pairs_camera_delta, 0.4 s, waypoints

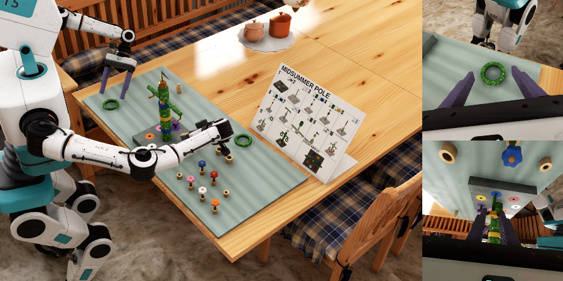R -86 -17 1828, -48 7 87, -78 42 -46, 29. L -432 -205 2128, -26 97 -2, -93 -25 26, 91. Base. Camera 1351, 0 -74 -68

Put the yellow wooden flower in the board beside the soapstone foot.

R: position x=-14 y=-53 z=+64 rotation rx=+0.5 ry=+0.7 rz=+0.0 grip=-6 | L: position x=+0 y=+0 z=+0 rotation rx=-0.1 ry=+0.0 rz=+0.0
